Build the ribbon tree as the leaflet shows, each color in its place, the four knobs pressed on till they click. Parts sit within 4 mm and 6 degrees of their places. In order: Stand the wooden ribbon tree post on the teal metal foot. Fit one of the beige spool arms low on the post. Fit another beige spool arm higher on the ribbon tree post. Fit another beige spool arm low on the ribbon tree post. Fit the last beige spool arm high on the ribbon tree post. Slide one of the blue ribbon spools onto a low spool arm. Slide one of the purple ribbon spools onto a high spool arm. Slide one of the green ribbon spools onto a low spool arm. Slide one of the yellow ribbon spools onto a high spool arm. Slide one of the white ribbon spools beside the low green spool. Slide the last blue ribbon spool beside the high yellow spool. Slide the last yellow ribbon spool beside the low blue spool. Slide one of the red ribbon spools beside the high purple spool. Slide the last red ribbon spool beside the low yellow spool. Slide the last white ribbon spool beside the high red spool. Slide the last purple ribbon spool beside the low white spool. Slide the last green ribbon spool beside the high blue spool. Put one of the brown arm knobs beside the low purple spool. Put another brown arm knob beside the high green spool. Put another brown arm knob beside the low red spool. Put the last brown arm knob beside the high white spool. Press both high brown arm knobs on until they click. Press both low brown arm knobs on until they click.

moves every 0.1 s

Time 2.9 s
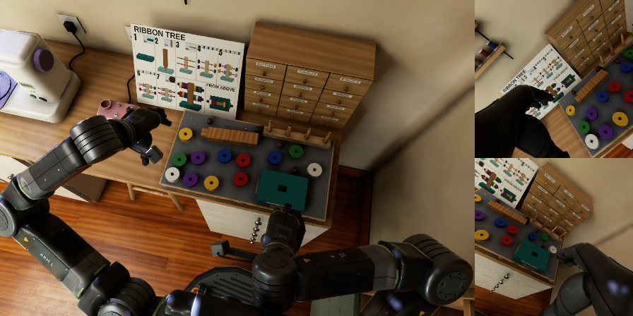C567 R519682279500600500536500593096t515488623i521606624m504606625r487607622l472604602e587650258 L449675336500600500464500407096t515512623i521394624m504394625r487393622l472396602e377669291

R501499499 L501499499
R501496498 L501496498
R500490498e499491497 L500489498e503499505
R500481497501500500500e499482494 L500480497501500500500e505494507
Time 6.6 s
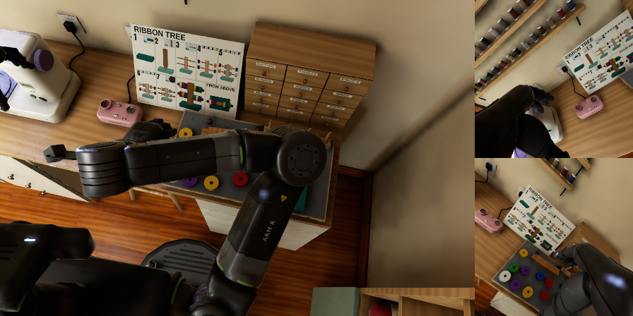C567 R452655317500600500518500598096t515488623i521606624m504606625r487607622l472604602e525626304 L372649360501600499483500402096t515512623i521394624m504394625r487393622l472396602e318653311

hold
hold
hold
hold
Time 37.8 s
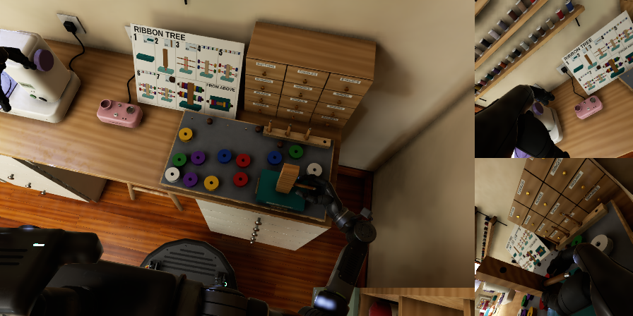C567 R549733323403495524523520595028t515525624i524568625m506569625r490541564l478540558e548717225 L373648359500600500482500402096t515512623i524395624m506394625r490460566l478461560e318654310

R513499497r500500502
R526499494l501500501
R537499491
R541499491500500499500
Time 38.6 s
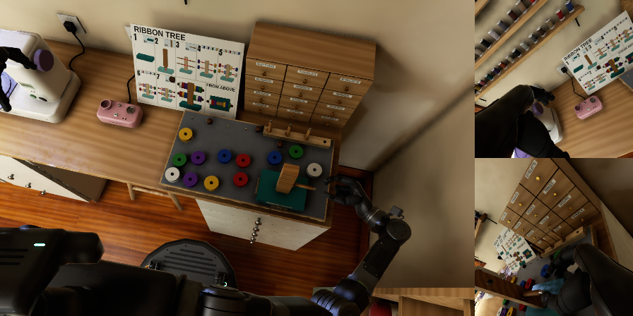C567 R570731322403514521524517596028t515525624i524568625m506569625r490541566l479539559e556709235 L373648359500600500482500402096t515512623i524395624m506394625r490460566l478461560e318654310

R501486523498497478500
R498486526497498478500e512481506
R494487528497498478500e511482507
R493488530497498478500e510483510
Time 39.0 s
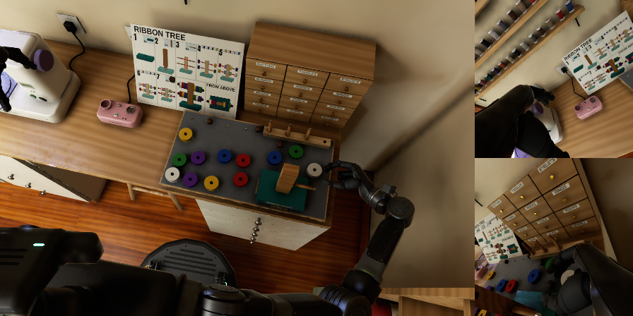C567 R569727332411542517525514596028t515525624i524568625m506569625r490541566l479539559e561702238 L373648359500600500482500402096t515512623i524395624m506394625r490460566l478461560e317653310

R491489531498498479500
R491489532498498479500
R490491532498498478500
R490492533498498478500
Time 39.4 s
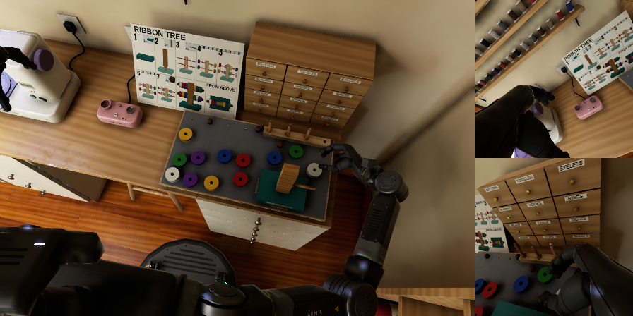C567 R567725344426566512525510596028t515525624i524568625m506569625r490541566l479539559e563697244 L373648359500600500482500402096t515512623i524395624m506394625r490460566l478461560e318654310

R490494533498498478500
R489495533498498478500
R490496532498498478500
R490497531497498478500
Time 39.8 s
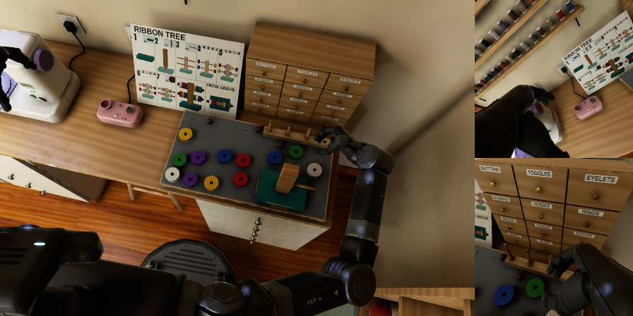C567 R564725357447585508524506597028t515525624i524568625m506569625r490541566l479539559e563694254 L373648359500600500482500402096t515512623i524395624m506394625r490460566l478461560e318654310

R491499530498499478500
R492501529498499479500
R493502528498499479500
R494503526497498478500
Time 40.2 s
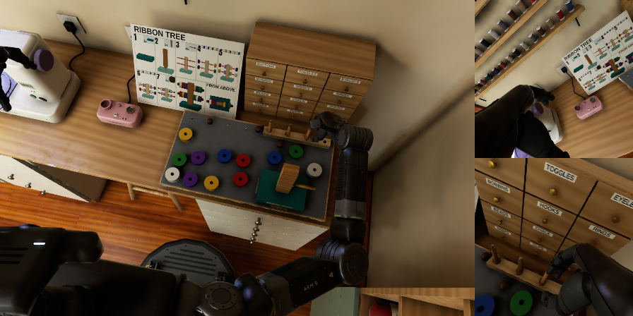C567 R562726368473596504523503597028t515525624i524568625m506569625r490541566l479539559e560693265 L373648359500600500482500402096t515512623i524395624m506394625r490460566l478461560e318654310

R495506522498498479500
R496507517498498481500
R497507511498499485500
R497505506499499488500
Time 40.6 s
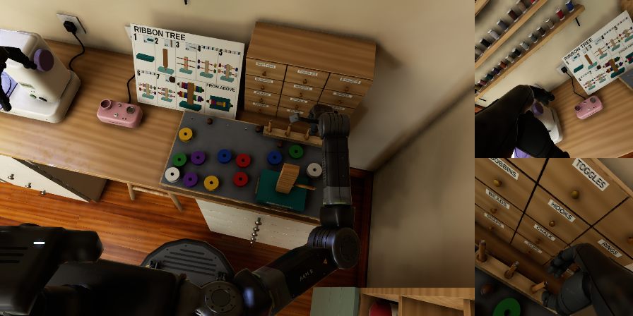C567 R562729374496600500522501598028t515525624i524568625m506569625r490541566l479539559e557693273 L373649360500600500482500402096t515512623i524395624m506394625r490460566l478461560e318654310

hold
R499500500500500497500
R500499499
hold
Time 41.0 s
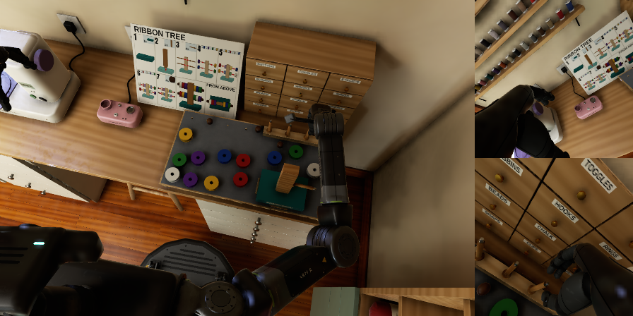C567 R562729375500600500521500598028t515525624i524568625m506569625r490541566l479539559e556693274 L373649360500600500482500402096t515512623i524395624m506394625r490460566l478461560e318654310

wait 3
R500498498
R500498497
hold
hold
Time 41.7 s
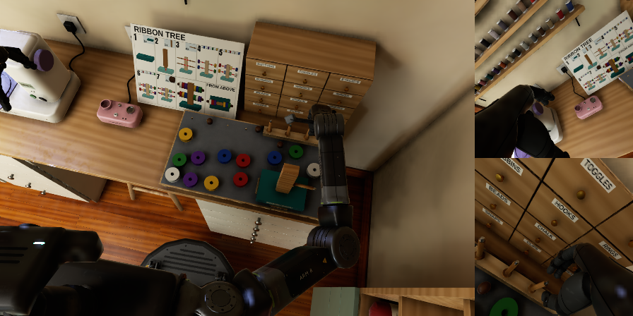C567 R562729374500600500521500598028t515525624i524568625m506569625r490541566l479539559e557693273 L373649360500600500482500402096t515512623i524395624m506394625r490460566l478461560e318654310

hold
R500510500t500502500i500497500m500498500
R500521500i499498500m500499500
R500528499t500507499i499496499m500498500r500500498l500500498
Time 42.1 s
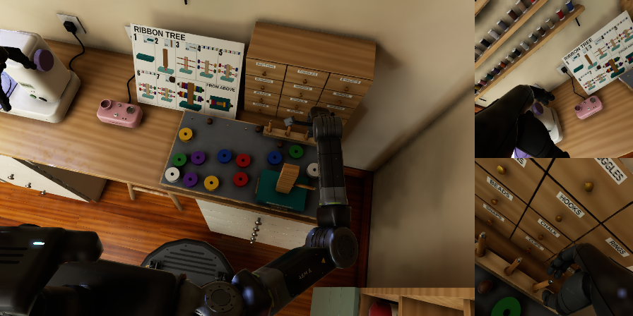C567 R562734374500600500521500598025t515527624i524566625m506568625r490541566l479539559e556695273 L373649359500600500482500402096t515512623i524395624m506394625r490460566l478461560e318654310

R500525499t500499500i500499500m500501500r500500501l500499500
R500524499t500503500i500497500m500498500r499500500l500499500
R500520500t500498501i500501501r500500501l500500501
R500513499t500502500i500499500m500499500
